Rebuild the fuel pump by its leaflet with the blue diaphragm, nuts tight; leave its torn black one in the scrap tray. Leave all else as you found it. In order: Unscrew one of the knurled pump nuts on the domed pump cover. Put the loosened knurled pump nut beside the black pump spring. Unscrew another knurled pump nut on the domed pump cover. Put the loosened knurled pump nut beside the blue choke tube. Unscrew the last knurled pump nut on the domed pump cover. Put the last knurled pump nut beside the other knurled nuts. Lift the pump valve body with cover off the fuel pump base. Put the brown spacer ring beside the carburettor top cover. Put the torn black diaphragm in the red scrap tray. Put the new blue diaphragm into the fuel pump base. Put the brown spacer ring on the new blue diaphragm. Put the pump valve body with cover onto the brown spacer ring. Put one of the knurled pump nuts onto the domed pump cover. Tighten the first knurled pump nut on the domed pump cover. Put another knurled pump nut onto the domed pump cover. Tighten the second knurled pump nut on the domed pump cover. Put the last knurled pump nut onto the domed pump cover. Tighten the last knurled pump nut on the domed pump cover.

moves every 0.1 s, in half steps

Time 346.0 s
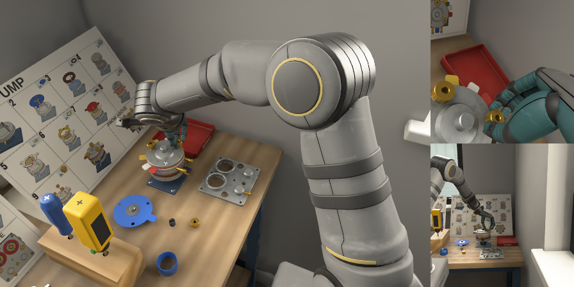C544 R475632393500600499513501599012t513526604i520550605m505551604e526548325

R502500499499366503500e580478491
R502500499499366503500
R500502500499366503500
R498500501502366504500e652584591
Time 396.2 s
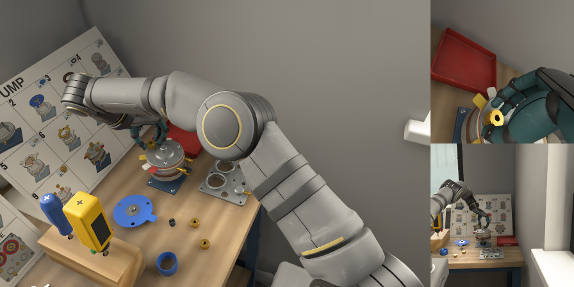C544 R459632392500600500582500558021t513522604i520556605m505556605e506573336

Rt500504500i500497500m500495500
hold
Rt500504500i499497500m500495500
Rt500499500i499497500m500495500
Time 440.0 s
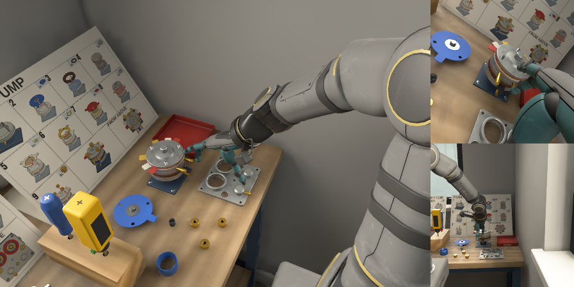C544 R498633370493599487423503564081t501484599i522621581m504598604e546537305

R490496545494570505500
R489496543496568506500
R489496541496568511500
R487496537497568512500
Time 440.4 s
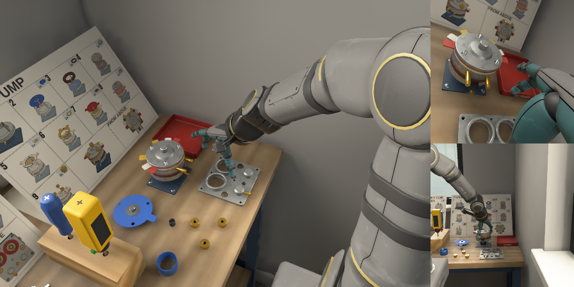C544 R496632377484598488453503588081t501484599i522621581m504598604e543537305

R486498536500566518500
R483498530501564521500
R482500526505560529500
R480500523505558533500
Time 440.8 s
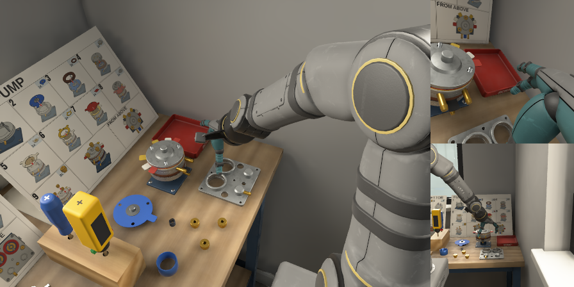C544 R493632382470595496487500599081t501484599i522621581m504598604e539537305

R480502518506554541500e501504515
R479504512509548547500
R477506507512542552500
R472506502514536558500
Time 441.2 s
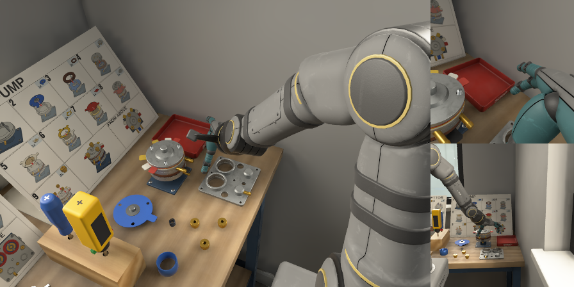C544 R489632385449585512516496599081t501484599i522621581m504598604e540538308

R471506499514528562500
R471508496515522564500
R472508491516516566500
R472512491516512566500
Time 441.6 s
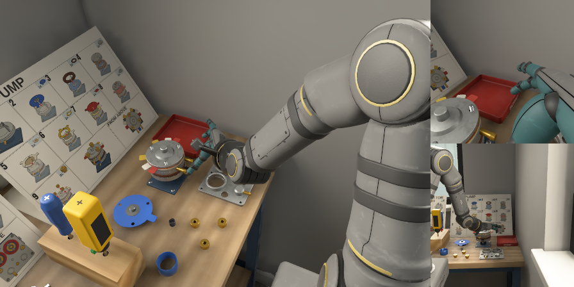C544 R484633385426562527531496595081t501484599i522621581m504598604e545542319

R470516492516508561500
R469524495512504554500
R468534498511504541500
R468544502507502528500
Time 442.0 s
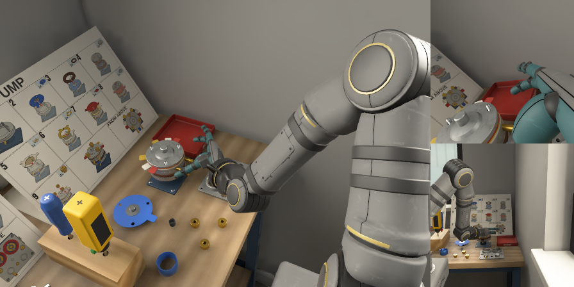C544 R479635384412534533535499594081t501484599i522621581m504598604e550555335

R475538503
hold
R494508501501500502500
hold
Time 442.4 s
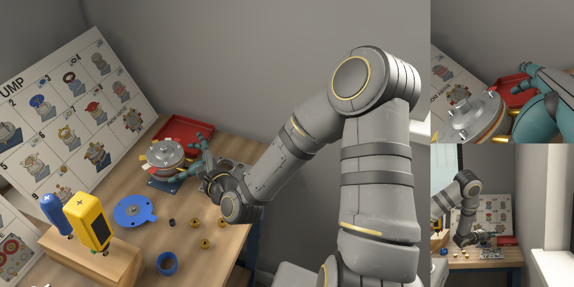C544 R476640385410528534536500593081t501484599i522621581m504598604e549563342

hold
hold
R489500505
R479500508
R471500509
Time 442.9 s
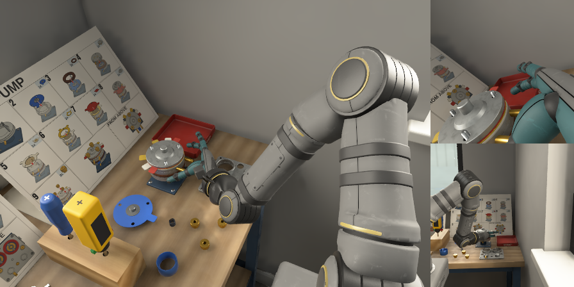C544 R474639385410528534536500593081t501484599i522621581m504598604e549563342

R469500510
R472500511500498500500
R474500510
R477500509
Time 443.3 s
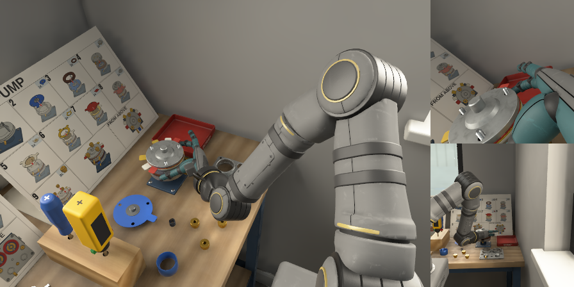C544 R470640387410528534535500594081t501484599i522621581m504598604e546565343

R478500506
hold
R493500503
hold
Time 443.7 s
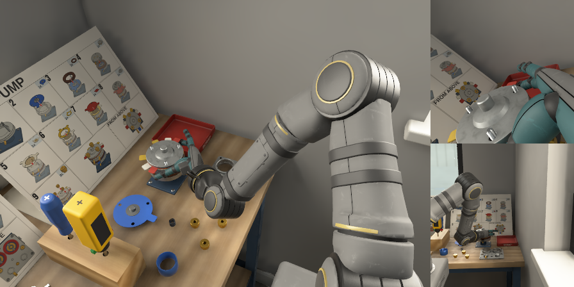C544 R467640388410528534535500594081t501484599i522621581m504598604e545565344

hold
Rt500502501m500493501
Rt501511504m500482502
Rt503515505
Rt501518503m500488500
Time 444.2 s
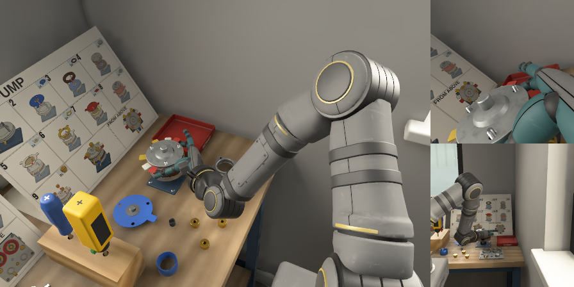C544 R467640388410528533535500594081t501488601i522621581m504588605e545565344

Rt499516502m499483499
Rm499481500
Rt499513502m500479500
Rt499509501
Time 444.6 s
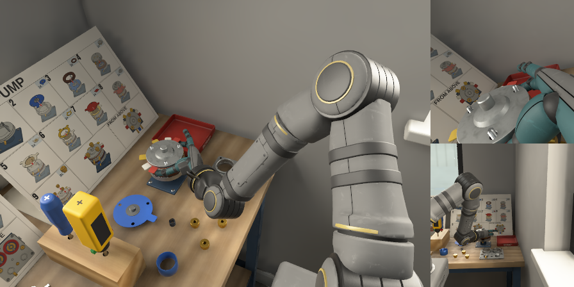C544 R467639388410528534535500594081t501493601i522621581m503587605e545565344

hold
Rt500512503m500483500
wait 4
R499500498
hold
hold
R499498498
R499494498
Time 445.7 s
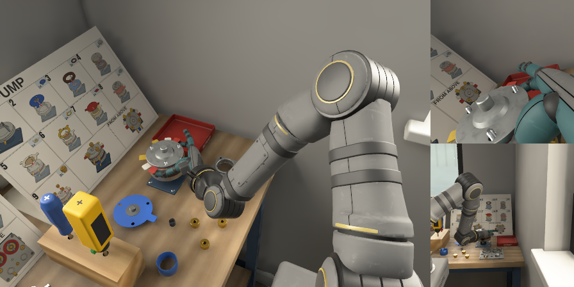C544 R467640388410528534535500594081t501491600i522621581m503586605e545565344

R499490498
R499488498
hold
hold
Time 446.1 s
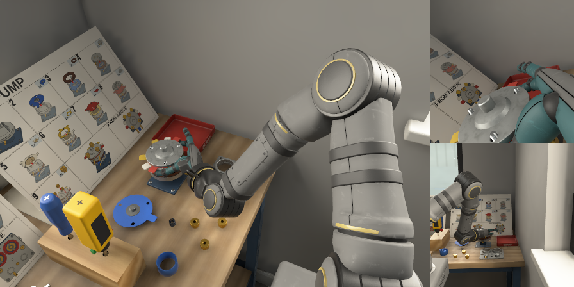C544 R467638388410528534535500594081t500492600i522621581m502586605e545564343

hold
hold
R500494500502500504500
R500494500501500506500
R500488500501500506500
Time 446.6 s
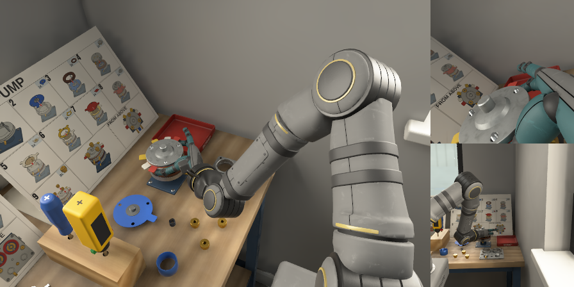C544 R467638388410526534535500594081t499491600i522621581m502586605e545565343

R500484500
R500478500
R500476500501500502500
R500470500
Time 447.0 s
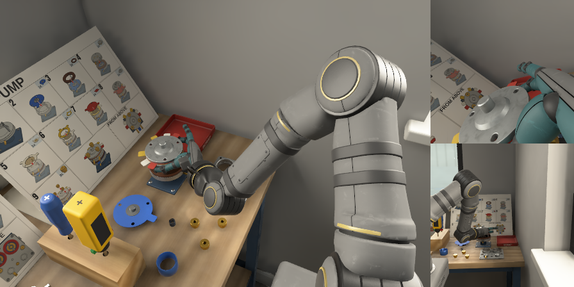C544 R467635388409525534535501594081t499491600i522621581m502586605e546563342

R499470498
R500470500
R499472498
R500474500
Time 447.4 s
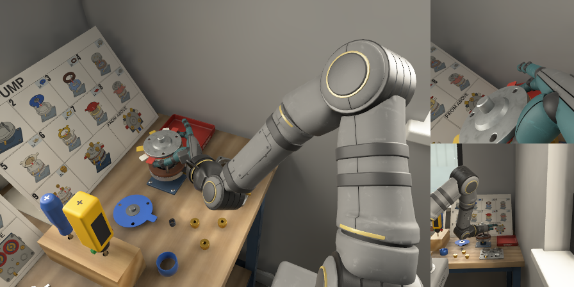C544 R467630388409524534535501594081t499491600i522621581m502586605e546559339

R500478500
R500482500
R500486500
hold
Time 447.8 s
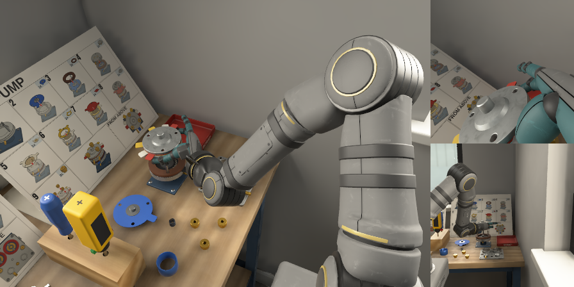C544 R467628388409524534535501594081t499491600i522621581m502586605e546557337

hold
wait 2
R501498497500498500500
R504498494499494503500e514504502
R510498489500488504500
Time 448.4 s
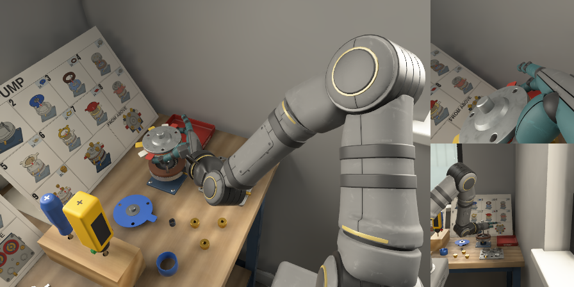C544 R467628388409524533534501594081t499491600i522621581m502586605e547557337

R515498484499484507500
R518498478499478507500
R522496472499474507500
R526496466498468505500
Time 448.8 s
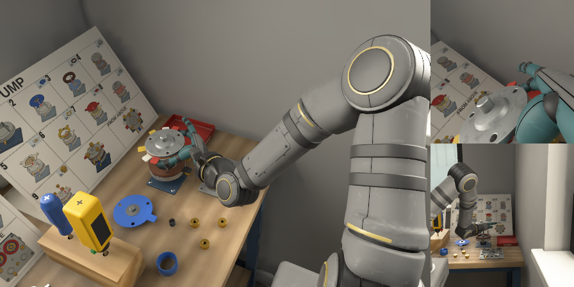C544 R470627384405521523524502597081t499491600i522621581m502586605e552557336

R530496461500464504500
R532498456499460503500
R535498452501456502500
R536500450500454500500
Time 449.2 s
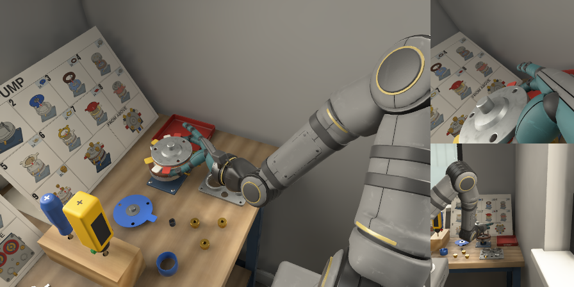C544 R475627377402519503503503600081t499491600i522621581m502586605e560555333

R538504449500454500500
R537510447500456500500
R537516447500458500500
R536522445500462500500
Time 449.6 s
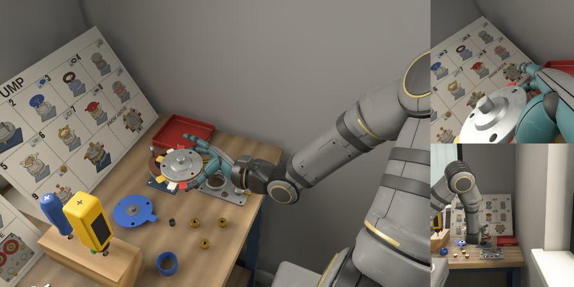C544 R481629367404519479479503598081t499491600i522621581m502586605e567556330

R536528445500466500500
R534532446500472500500
R533536449500478500500
R530538452500482500500e524526508
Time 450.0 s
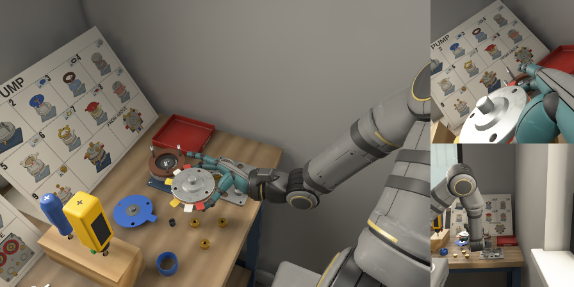C544 R487634358409519463463503593081t499491600i522621581m502586605e570558330

R528540456500486500500
R524540462
R520540468500494500500
R516538473
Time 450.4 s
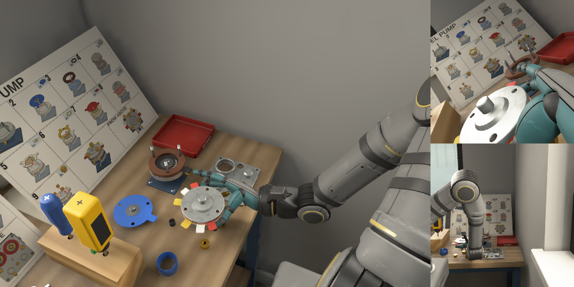C544 R491640351411519458458503591081t499491600i522621581m502586605e574563332

R512536479
R507532486
R505530491
R501524497
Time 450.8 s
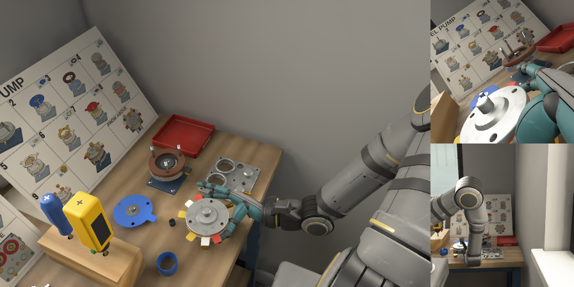C544 R493646348411519457457503590081t499491600i522621581m502586605e576568334

R500516500
hold
R500502500
hold
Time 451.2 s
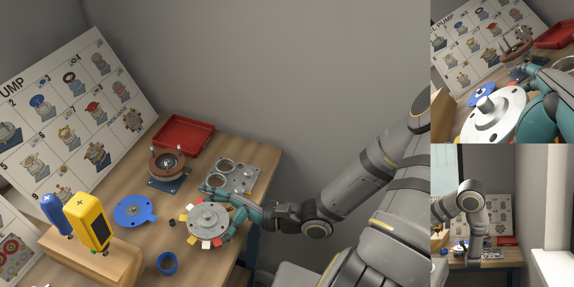C544 R493648348412519457457503590081t499491600i522621581m502586605e576570336

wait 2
R500502500
R500504500498500501500
R500506500
R500506500496500502500
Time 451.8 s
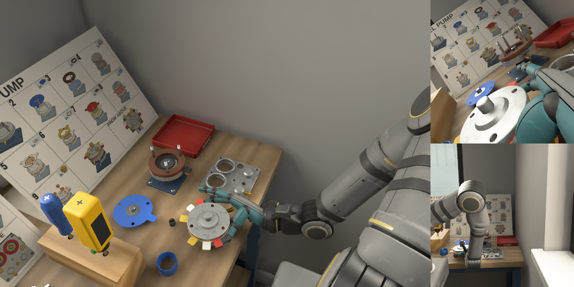C544 R493649348411518457457503590081t499491600i522621581m502586605e577571336

R500506500
hold
R498502501
hold
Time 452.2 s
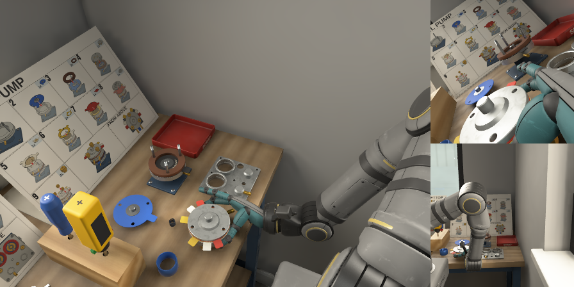C544 R493650348411517457457504590081t499491600i522621581m502586605e577572336

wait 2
Rt486495495m500514498
Rt483495494m500518496
Rm500523493
R498502501m500509497
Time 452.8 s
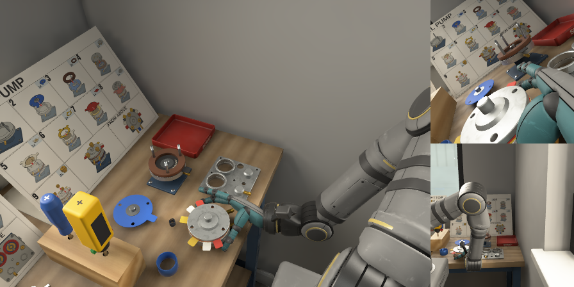C544 R493650348411517457457504590081t484488595i522621581m503603602e577572336

Rm500497502
Rm501492504
hold
Rm501497501
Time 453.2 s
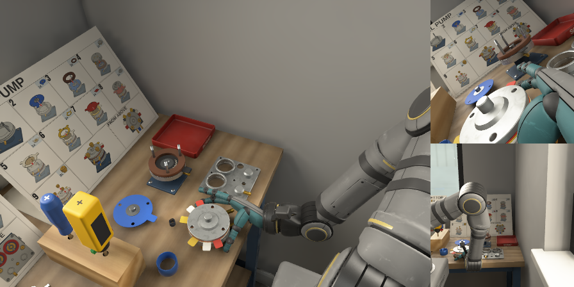C544 R493650348411517457457504590081t482486593i522621581m503600604e577573337

Rm500498500
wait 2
R509498505
R520498508
R528496513
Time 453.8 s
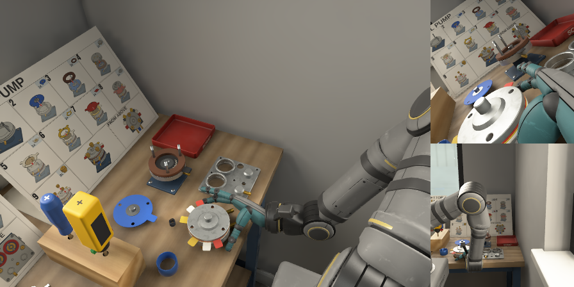C544 R495650349411517457457504590081t482486593i522621581m503598604e577572336

R530496517e509492487
R530494517
R530492517
R521492512
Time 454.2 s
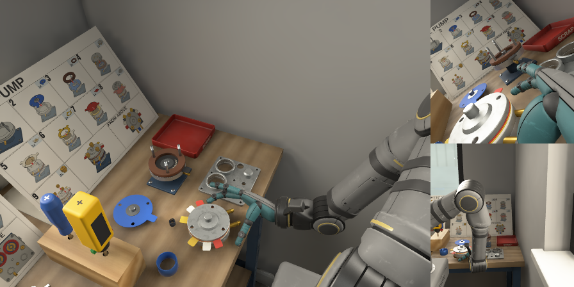C544 R500649351411518457457504590081t482486593i522621581m503598604e578570334

hold
R504498503
hold
hold
R498468510501500497500t531494505i495477518m500500497
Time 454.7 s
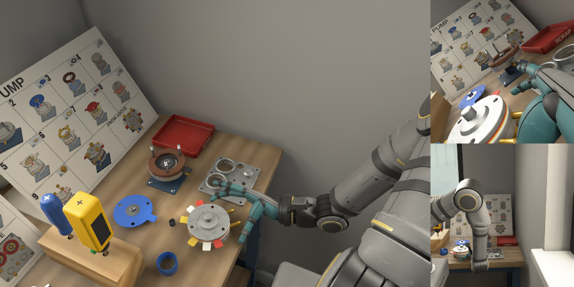C544 R501648352411517457457504590081t482486593i522621581m503598604e578570333

R495438522504502494500
R485422543507504483500t524496503
R473428559510508475500
R458444580513514463500
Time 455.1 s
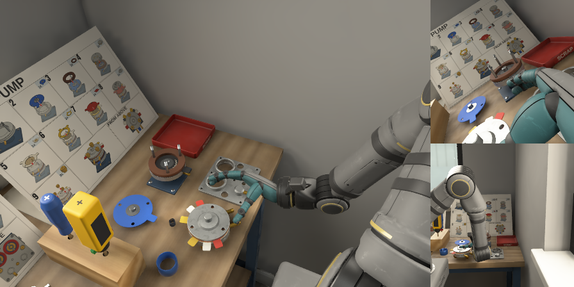C544 R500639357412525459459504591081t512481599i518598599m503598601e571557328

R447456594513520454500t502500500e423426455
R439464595514528445500t501500500e417432451
R435470591514534440500
R433472578512540437500
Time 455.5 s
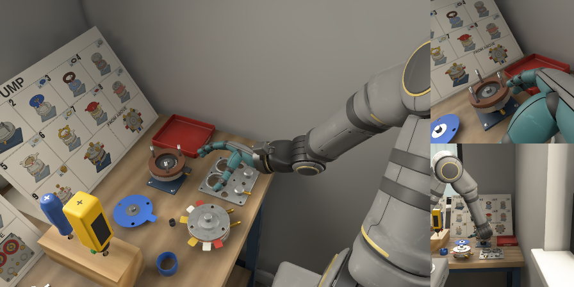C544 R491633373419552473472507596081t513481599i518598599m503598601e558546321

R435476564507542437500
R446480544505536445500
R457486530503530454500
R466490521502524462500
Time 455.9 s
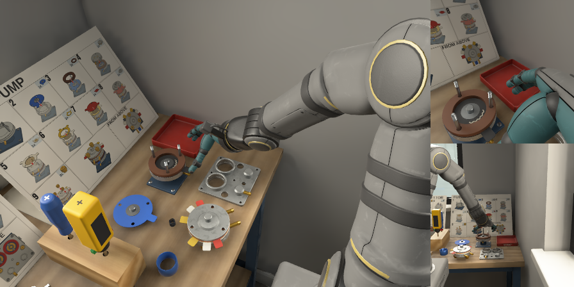C544 R483631382435576490495509600081t513481599i518598599m503598601e546540313

R468492517501522464500
R468492513500520462500
R468490511500518462500
R468488511500518462500
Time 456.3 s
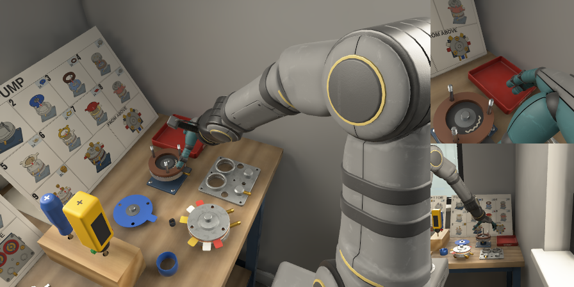C544 R478630385451587497508509599081t513481599i518598599m503598601e535539310

R464488513501520460500e456508505
R456490514501524451500
R450494515501526442500
R451504512501526442500
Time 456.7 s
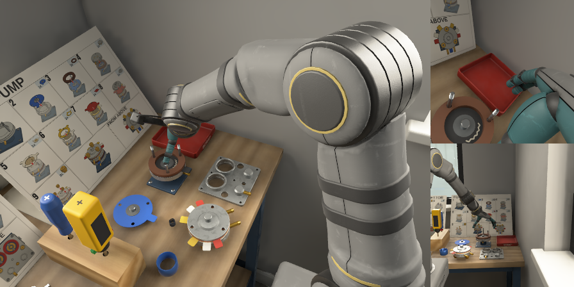C544 R473629387474597501522505597081t513481599i518598599m503598601e527541312

R457518507500522449500
R469534504500516462500
R479548503500510476500
R490556502500506487500
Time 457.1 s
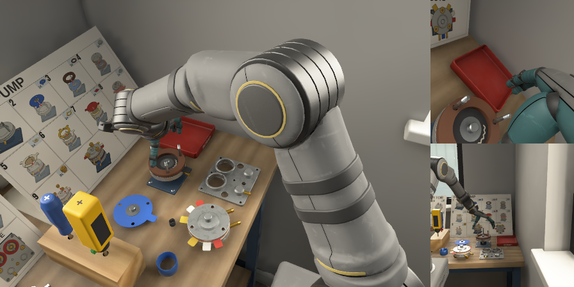C544 R468633388498600502533499594081t513481599i518598599m503598601e516549319

R496558502
R500552500
R500542500
R500526500
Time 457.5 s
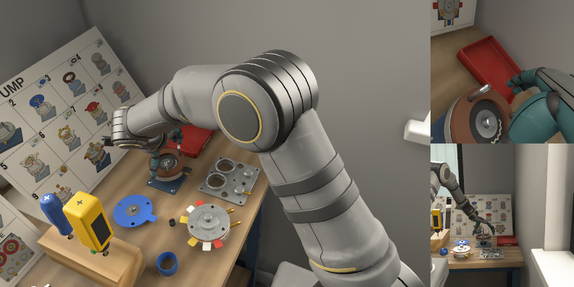C544 R467642389501600502534498594081t513481599i518598599m503598601e512552322

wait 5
R501500502
hold
hold
Rt500504502i500496503m500496503
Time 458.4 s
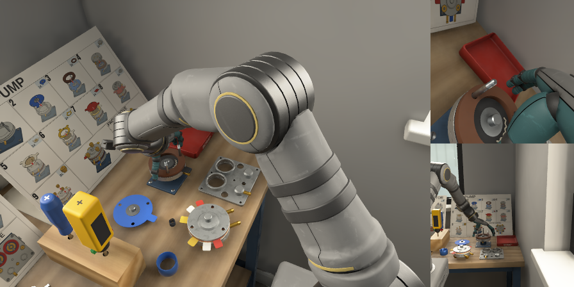C544 R467643389501600502534498594081t513481599i518598599m503598601e511553322

Rt500509505i500490506m500490505
Rt500511505i500486505m500487504
Rt500510504i500485504m500487502
Rt500501500i500491501m500489500
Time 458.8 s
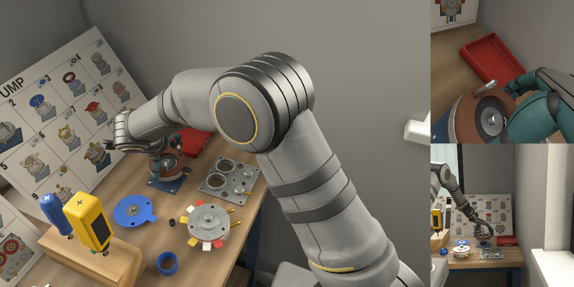C544 R467643389501600502534498594081t513488603i518586605m503586605e511553322

Rt500501500i500497501m501500500
Rt500508502i500497501m500501500
Rt500513504i500495501
Rm500498500
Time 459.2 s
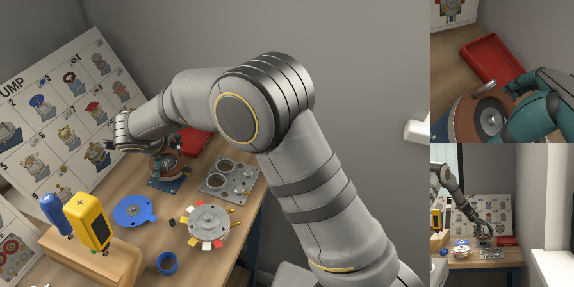C544 R467643389501600502534498594081t513488602i518585605m503585605e512553322

Rt500510503
hold
hold
R501490502
R501480502
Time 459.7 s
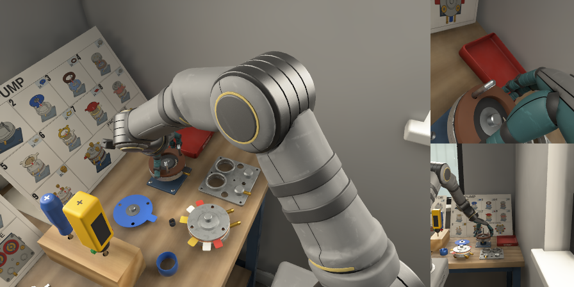C544 R467643389501600502534498594081t513489602i518585605m503585605e512553322

R501468502
R500462500
R499458498t500506502i500492501m500496500
R499454498t500505502i500491501m500496500
